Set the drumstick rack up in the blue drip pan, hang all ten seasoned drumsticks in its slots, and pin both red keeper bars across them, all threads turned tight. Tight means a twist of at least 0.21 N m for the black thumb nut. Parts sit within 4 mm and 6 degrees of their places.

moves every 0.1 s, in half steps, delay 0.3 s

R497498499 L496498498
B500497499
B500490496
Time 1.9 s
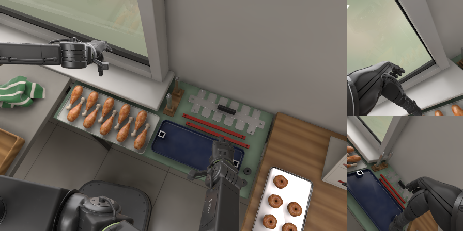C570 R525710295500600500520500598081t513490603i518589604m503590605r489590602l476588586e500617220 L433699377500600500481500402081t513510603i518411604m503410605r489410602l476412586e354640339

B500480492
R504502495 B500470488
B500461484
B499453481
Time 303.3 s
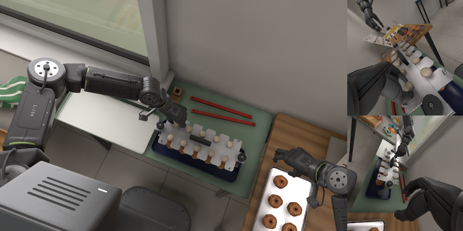C570 R577706286500600500439500579037t513515605i520565606m505566605r491534555l482533550e578651198 L495733331500600500408500539016t512480604i513441605m506463555r491465548l482465544e405663339

Rt500504499i500495499m500496499r501500500 Lm500500504l501501502
Rt500498500i500499500m500499500r500500501 Lr500500503l501501502
Rt500502500i500498500m500498500r499500500 Lm500500502l500500501
Rt501511498i499494499m500494499r499500498l500501499 Lr500500502l500500501
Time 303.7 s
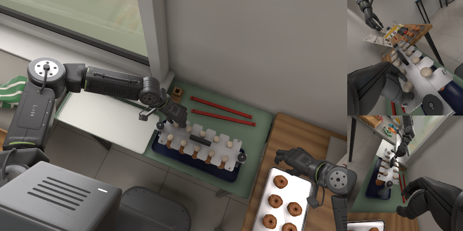C570 R577706286500600500439500579026t513522604i520560605m505560605r492534555l482533549e578651198 L495733331500600500408500539018t512482604i513439605m506463559r491466552l482467547e405663339

Rt500499500i499500500m500499500r499500500l500501500 Ll500500501
Ri500502501r500500501l500500501
Ri501503501 Ll500500501
L497496499l500499501
Rt500499501 L496472499500498500500e497478503
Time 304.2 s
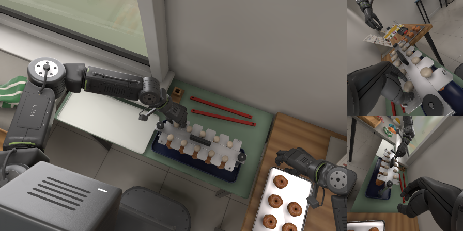C570 R577706286500600500439500579015t513527603i519555605m505555604r491534554l482533549e578651198 L495733331500600500408500539018t512482604i513439605m506463562r492466555l482468549e405663339

L492440501500496500500e489458506
L473432507500486500500
L446446516500472500500
L423468523500460500500
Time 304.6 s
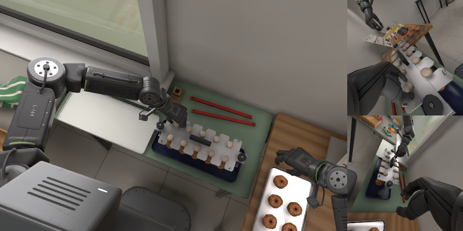C570 R577706286500600500439500579024t513521604i520558606m505558605r491534556l482533550e578651198 L495733331500600500408500539018t512482604i513439605m506463562r492466556l482467550e405662340

L412484527500454500500
L408494529500452500500
L408498529500450500500
L410498528500450500500
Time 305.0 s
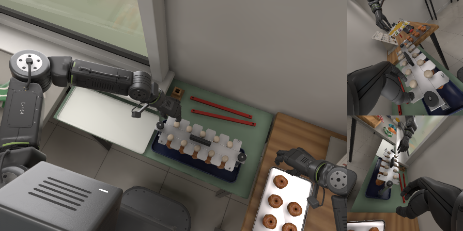C570 R577706286499600500439500579025t513520605i520558606m505558605r491534556l482533550e578651198 L490724332500600500404500529018t512482604i513439605m506463562r492466556l482467550e396654340

L410498528500450500500
L410498528498452501500e415500459
L411498530498452501500e422502456
L411498530500452500500e425500453
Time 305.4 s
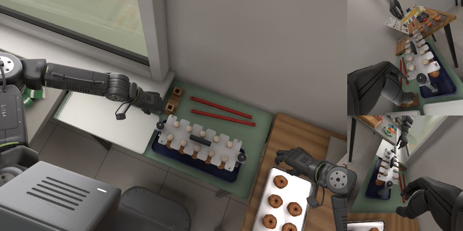C570 R577706286499600500439500579024t513520605i520558606m505558605r492534556l482533550e578651198 L473722338501600500400501498018t512482604i513439605m506463562r492466556l482467550e380652335

L410498528500450500500
L416498526501454502500
L427498522501460502500
L451498516501474502500
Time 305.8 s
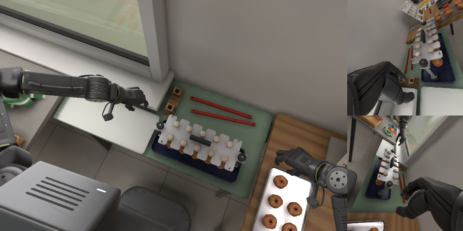C570 R577705286499600500439500579024t513520605i520558606m505558605r491534556l482533550e578651198 L459722343501600500405501470018t512482604i513439605m506463562r492466556l482467550e366653328

L473498509500486500500
hold
L497500499
hold
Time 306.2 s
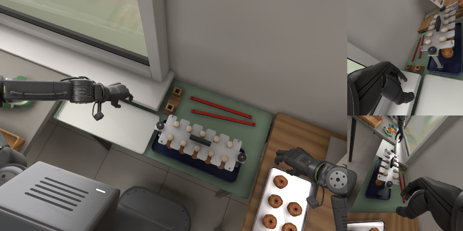C570 R577705286500600500439500579024t513520605i520558606m505558605r492534556l482533550e579650198 L446722347501600500414501448018t512482604i513439605m506463562r492466556l482467550e357653320

hold
hold
hold
L499500498
hold
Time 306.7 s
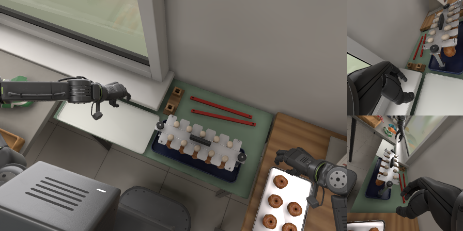C570 R577705286500600500439500579024t513520605i520558606m505558605r491534556l482533550e579650198 L445722348500600500415500447018t512482604i513439605m506463562r492466556l482467550e356653320

hold
B500497500
B500487500
B500473500
B500463499
B500462499
B500471499
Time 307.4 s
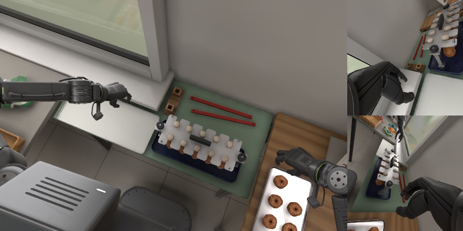C570 R578705286500600500439500579024t513520605i520558606m505558605r491534556l482533550e580650197 L446722347501600500415501447018t512482604i513439605m506463562r492466556l482467550e358653319

hold
hold
hold
hold
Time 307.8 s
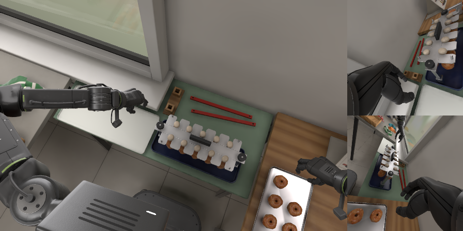C570 R592706280499600500440499580024t513520605i520558606m505558605r491534556l482533550e593650191 L461722342500600500415500447018t512482604i513439605m506463562r492466556l482467550e371653314

hold
hold
hold
hold
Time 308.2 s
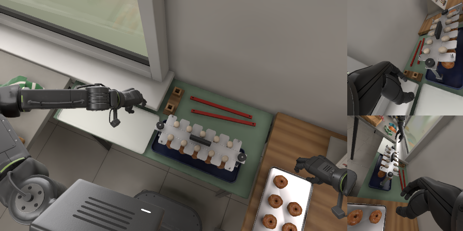C570 R591705281500600500439500580024t513520605i520558606m505558605r491534556l482533550e594650191 L459722342501600500415501447018t512482604i513439605m506463562r492466556l482467550e371653313

hold
R496498499 L496502499
R497510499e501510502 L497510499e501510502
R501524497e501524502 L501522497e501524502
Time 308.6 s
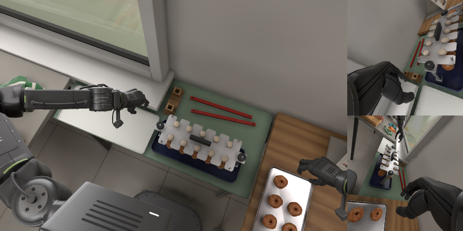C570 R593706279499600500440499580024t513520605i520558606m505558605r492534556l482533550e594650191 L462722341500600500415500447018t512482604i513439605m506463562r492466556l482467550e372653314

R499532498e501534502 L499530498e500534500
R499526498e501530502 L499528498e500532500
R497514499
hold
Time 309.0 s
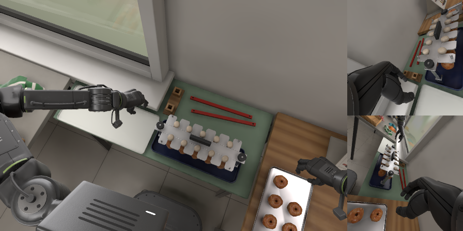C570 R592706280500600500440500580024t513520605i520558606m505558605r492534556l482533550e594652191 L461723341501600500415500447018t512482604i513439605m506463562r492466556l482467550e372655314

hold
hold
hold
R479508530500510500500
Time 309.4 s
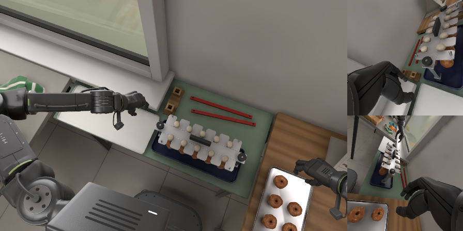C570 R593711280500600500439500580024t513520605i520558606m505558605r492534556l482533550e594656191 L461727341500600500415500447018t512482604i513439605m506463562r492466556l482467550e372659314

R458516563498522501500
R436524593497534499500
R427528609497538499500
R421530617499542498500e517480613
R420530620500542500500e513478626
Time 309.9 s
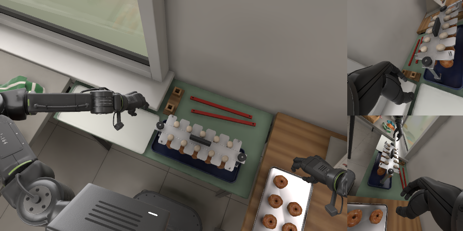C570 R590712284499600500443500582024t513520605i520558606m505558605r492534556l482533550e595655194 L461727341500600500415500447018t512482604i513439605m506463562r492466556l482467550e372659314

R418530620502542499500
R418530619502542499500
R418532619501542497500
R418530620499544498500
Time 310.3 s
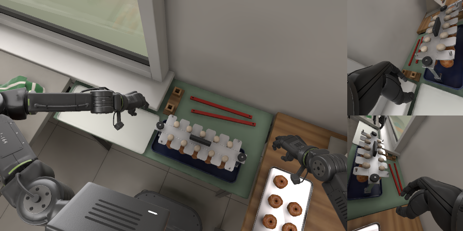C570 R579717302500600497464503593024t513521605i520558606m505558605r492534556l482533550e598652212 L461727341500600500415500447018t512482604i513439605m506463562r492466556l482467550e372659314

R418530620499544498500
R418532620500544500500e441520651
R420536620502542499500
R423544615501540497500
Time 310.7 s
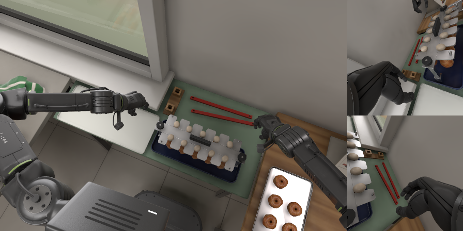C570 R566723322500600495487504599024t513521605i520558606m505558605r492534556l482533550e596651236 L461727341500600500415500447018t512482604i513439605m506463562r492466556l482467550e372659314

R433566596501536497500
R446594571501528497500
R467620541502518499500e435580558
R482634515e446584535
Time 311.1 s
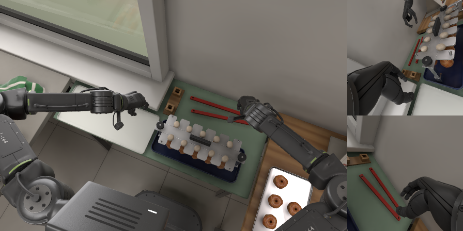C570 R553729342499600494511506599024t513521605i520558606m505558605r492534556l482533550e585655260 L461727341500600500415500447018t512482604i513439605m506463562r492466556l482467550e372659314

R493630498e458578518
R497614492
R498576494
R501540496
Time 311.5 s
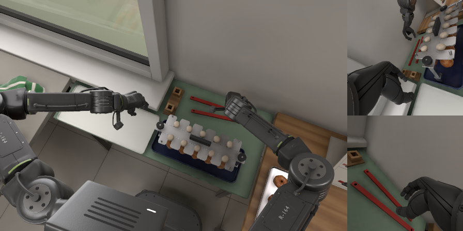C570 R546744352498600494523507597024t513521605i520558606m505558605r492534556l482533550e574667272 L461727342501600500415500447018t512482604i513439605m506463562r492466556l482467550e371659313

hold
hold
hold
hold
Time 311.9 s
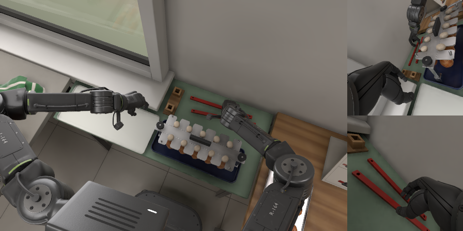C570 R545762351498600494524506597024t513521605i520558606m505558605r491534556l482533550e569676273 L461727341501600500415500447018t512482604i513439605m506463562r492466556l482467550e371659313

hold
hold
hold
R503500497
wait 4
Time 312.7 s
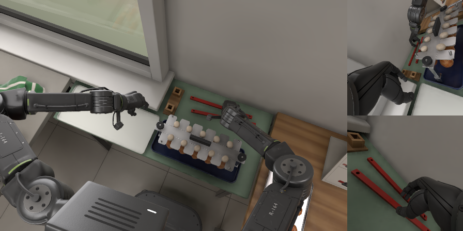C570 R545762351498600495524506597024t513521605i520558606m505558605r492534556l482533550e569677273 L461727341501600500415500447018t512482604i513439605m506463562r492466556l482467550e371659313

R501518496
R501536496502500499500
R501548497
R499542498
R499528498
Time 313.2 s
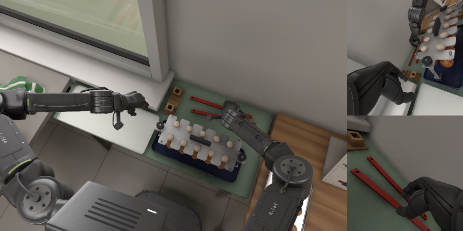C570 R546764351498600494524506597024t513521605i520558606m505558605r492534556l482533550e569677273 L461727341501600500415500447018t512482604i513439605m506463562r492466556l482467550e371659313

hold
hold
hold
hold
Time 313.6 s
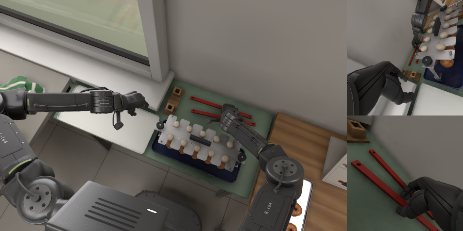C570 R546770351499600495524505597024t513521605i520557605m505558605r492534556l482533550e566682273 L461727341501600500415500447018t512482604i513439605m506463562r492466556l482467550e371659313

Rt500504500i500497500m500498501
Rt500506500i500495500m500496500
Rt500506500i500495500m500495500
Rt500505500i500494500m500495500
Rt500505500i500494500m500495500
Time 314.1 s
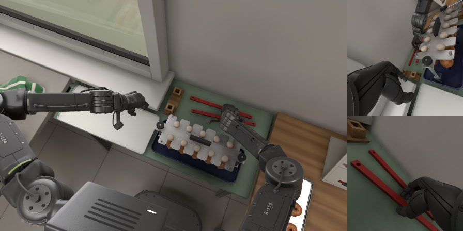C570 R546770351499600496524505597023t513521605i520557605m505557605r492534556l482533550e566683273 L461727341501600500415500447018t512482604i513439605m506463562r492466556l482467550e371659313

Rt500506500i500494500m500495500
Rt500502499i499497499m500499499
Rt500507497i499496498m500497498r500500499l500500499
Rt501511496i498495498m500496498r500500497l501500498
